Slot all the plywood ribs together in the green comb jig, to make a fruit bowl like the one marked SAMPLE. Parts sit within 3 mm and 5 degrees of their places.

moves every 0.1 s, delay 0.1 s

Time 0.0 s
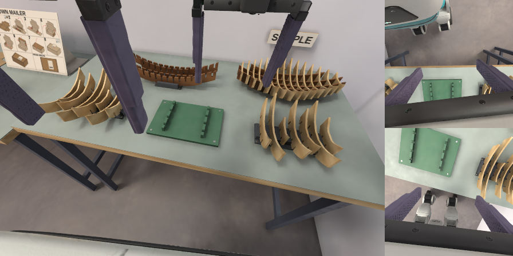C552 R520554324500600500599500488128e583499284 L466542287500600500401500512128e393488275

hold
B503500504
B510500515
B520501530
R499501502 L499501502 B530501545
R498501502 B537502556
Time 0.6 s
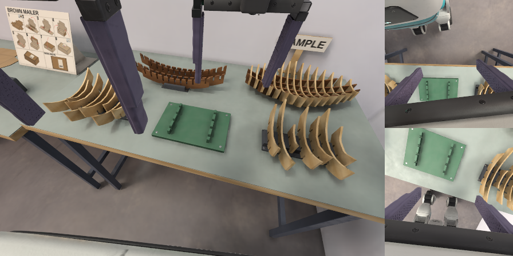C551 R520554324500600500599500488128e583499284 L466542287500600500401500512128e393488276

B542502564
L499500500 B546503569
B547503571
B545503568
B541503563
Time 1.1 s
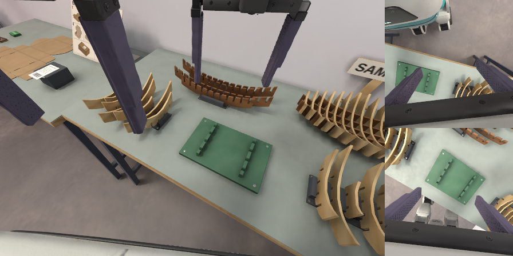C552 R520554324500600500599500488128e584499279 L466542286500600500401500512128e394488275

B535502554
B528501543
B519500529
R501499499 B509500514
L501499499 B502500498
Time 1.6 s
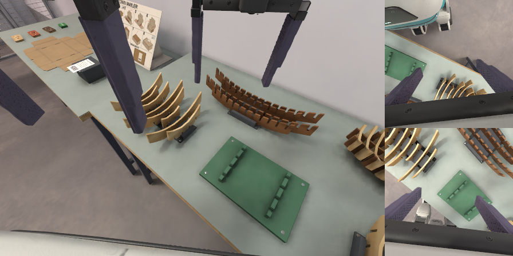C552 R520554324500600500599500488128e583499282 L466542286500600500401500512128e393488275

R501499498 B500500484
B502500471
R502501501 L501501501 B505500460
L501501501 B507500449
B508500440
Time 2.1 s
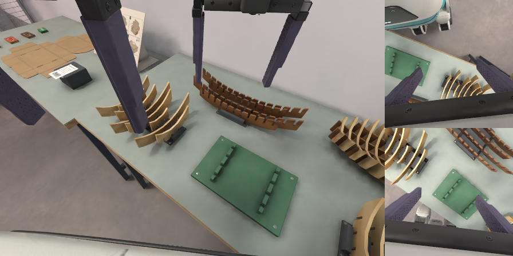C552 R521554324500600500599500488128e583499283 L466542287500600500401500512128e393488275

B508499433
B508499428
R501500500 L501500500 B509500426
B509500427
B508499430
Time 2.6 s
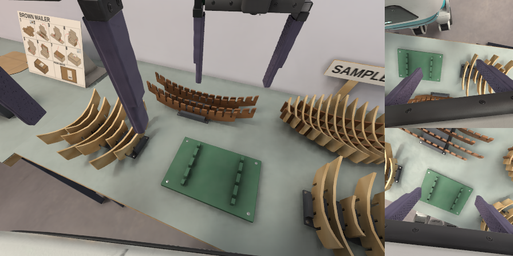C552 R521554324500600500599500488128e583499283 L466542287500600500401500512128e393488275

B507499435
B506500443
B506500453
B504500464
R499500500 L499500500 B503500476
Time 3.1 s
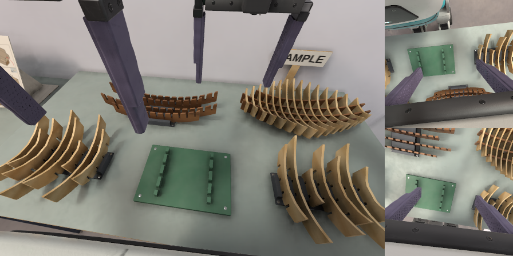C552 R521554324500600500599500488128e583499283 L466542287500600500401500512128e393488275

B501500489
R498499500
hold
hold
hold
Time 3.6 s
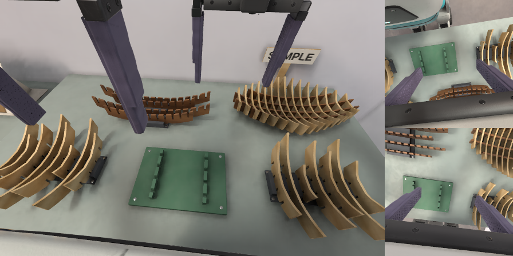C552 R520554324500600500599500488128e583499284 L466542287500600500401500512128e393488276

R502502499500500500460 L500503504500497500460
R504503497500500500460 L499507510500493500460
R508506494500500500460 L498512517500489500460
R512510491500500500460 L498516523500485500500
R517513489500500500460 L499519526500482500460
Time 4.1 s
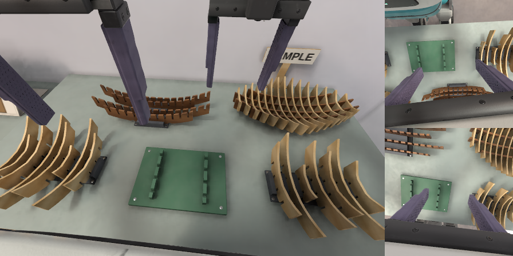C552 R523556322500600500599500488088e585500283 L466546292500600500400500499114e393490277

R520515487499500500460 L498519527500481500460e502503505
R521515486499500500460 L498519526501482500460
R521515485500500500460 L498519526501482500460
R521516485 L498519527501482500473
R521516485 L498519527501482500500
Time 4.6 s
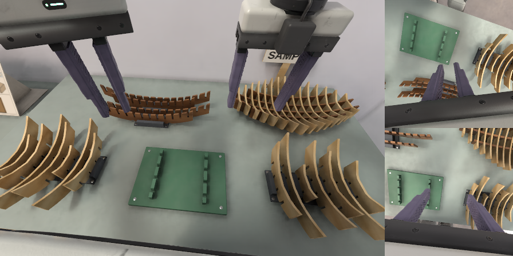C552 R534564314500600501599501488088e598504278 L465557307500600499407500464018e394492281

R521516485e521506487 L498519527500482500500e506502508
R521516485499500500460 L498519527500481500500
R521516486499500500469 L498519527501481500500
R521516485 L498520526501482500500
R521516485 L498519526501482500500
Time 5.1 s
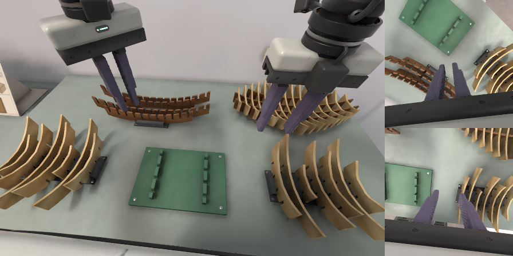C552 R545573306499600500599501488048e610509270 L464568322500600499425500434018e398495286

R521516485 L498519527501482500500
R521516486 L498519527501482500500
R520516487 L498518526501482500500e510504510
R519517487 L498516522500482500500e510502508
R519518487 L499515518500482500500
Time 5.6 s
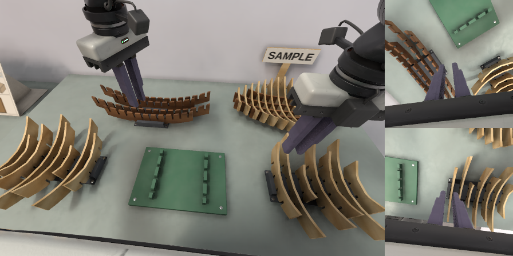C552 R556582298499600500599501488017e621516261 L463578336500600499453499412018e403498292

R517519488 L499513516501482500500
R515521489 L499512514501483500500e503508507
R513522490 L498514514501484500500e502513509
R511522492 L499518517501486500500e504514510
R508521495 L499527520500492500500e508516513
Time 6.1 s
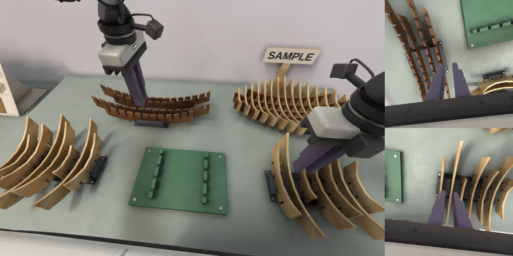C552 R565594291499600500599501488017e628524251 L463586345500600500484500401018e406502297

R505518497 L498535521500497500500e509518514
R502513499 L498532515
R500508500 L500522506
L500511501
R500501500
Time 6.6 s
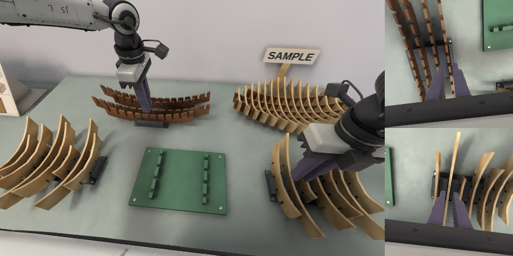C552 R566601290500600500599500488017e629528249 L463601352500600500489500401018e410511303

hold
hold
L500507500
L500514500e497510502
L500520500e496517504
L499522500
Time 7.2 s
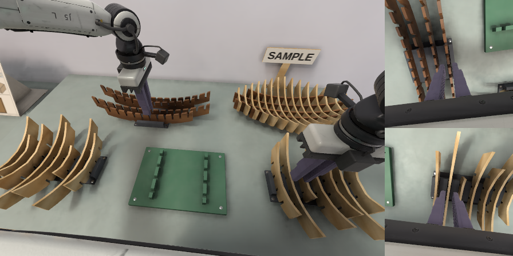C552 R566601290500600500599500488017e629528249 L462605352500600500488500401018e410515305

L500519500
L500514500
L500508500
hold
hold
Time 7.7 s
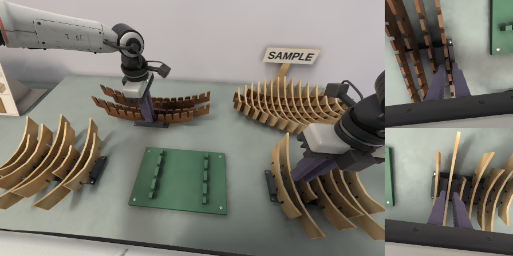C552 R566601290500600500599500488017e629528249 L462613352500600500489500401018e410518306

hold
L500499500500500500482
hold
hold
hold
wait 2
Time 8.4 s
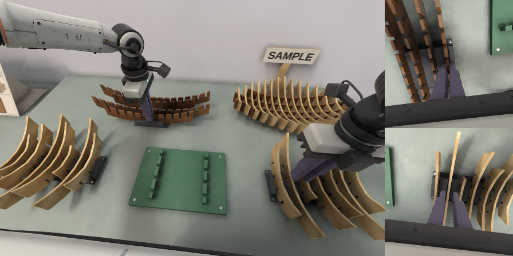C552 R566601290500600500599500488017e629528249 L462612352500600500489500401006e410518306

L500496500
L500489500
L500477500
L500464500
L502457496
L506458488500500500500
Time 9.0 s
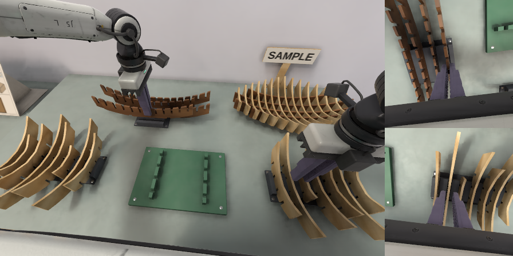C552 R566601290500600500599500488017e629528249 L462600352500600500488500401006e408512303

L510469476e496479489
L516483463
L519494455
L520499453
L520500453
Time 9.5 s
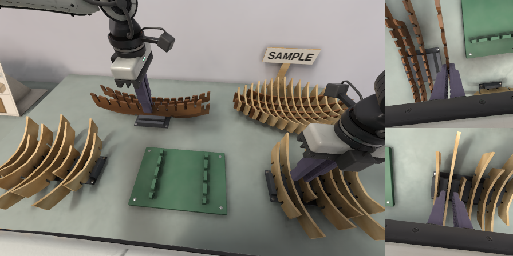C552 R566601290500600500599500488017e629528249 L470589334500600501488501401006e406503298

L521500453e506487495
L521500453
L521500453
L521500453
L521500453e518486499
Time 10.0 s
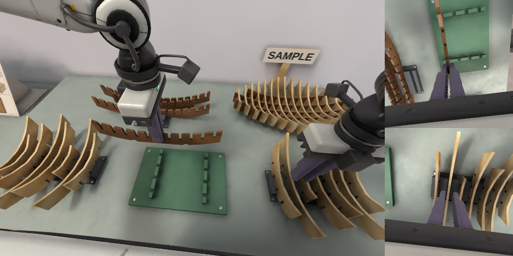C552 R566601290500600500599500488017e629528249 L479589310500600501489501401006e410498296

L520504454e523486500
L519510457e526490502
L515521467e527497506
L509532482
L504534493
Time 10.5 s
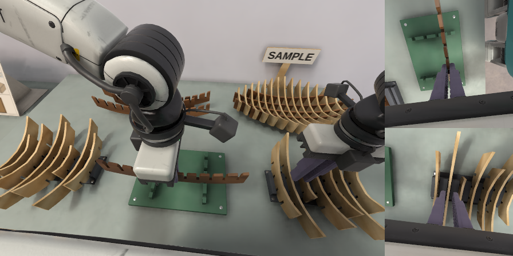C551 R566601290500600500599500488017e629528249 L489594287499600501489501401006e423492296

L501527498
L500516500
hold
hold
hold
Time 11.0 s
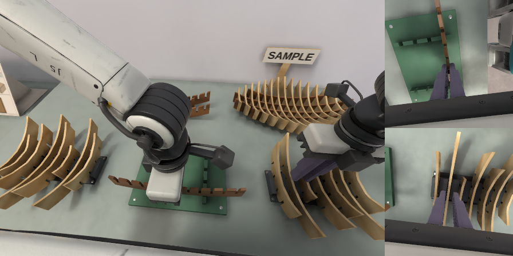C552 R566601290500600500599500488017e629528249 L490606285500600500489500401006e429496301

hold
L500505501
L500511501
L500512500
L499511500
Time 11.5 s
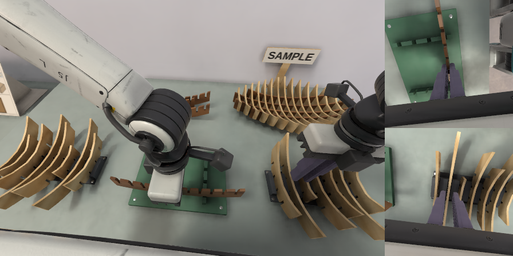C552 R566601290500600500599500488017e629528249 L490609285500600500488500401006e431498302

L500509500
L500508500
hold
L500502500
R500500500
hold
L500500500
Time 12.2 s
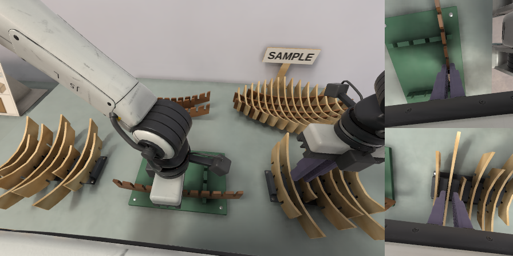C552 R566601290500600500599500488017e629528249 L490612285500600500489500401006e432499303

hold
hold
hold
L500500500500500500511
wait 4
L500495500
